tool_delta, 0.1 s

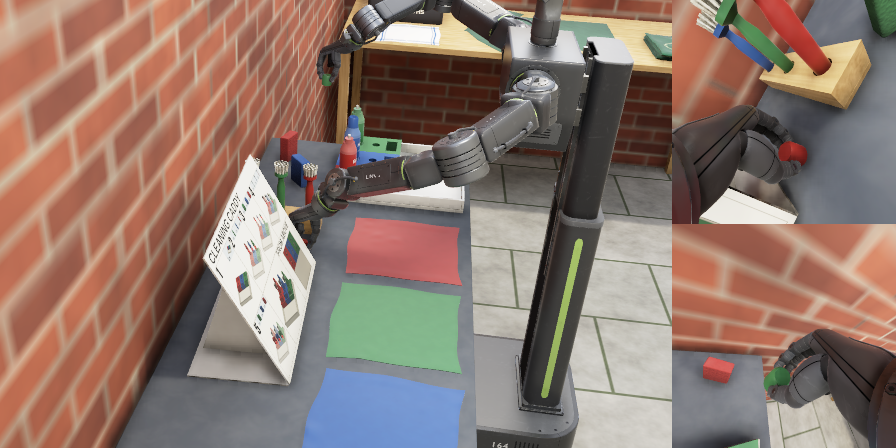R 7 761 2149, -15 98 -14, -75 -2 66, 20, tips 12 21 104, 19 53 106, 5 54 105, -8 36 47, -18 35 43. L -37 973 1590, -6 99 -13, 89 0 -46, 21, tips 13 -22 104, 20 -55 105, 5 -54 105, -8 -36 47, -18 -35 43. Base. Camera 996, 2 50 87, 100 -4 0

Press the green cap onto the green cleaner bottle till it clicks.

R487456498504499483485t503526491i499487495m500489495r500499501l500500500 L500500500500500500484t502478493i498512496m500509496r500500500l500500500 B500500500
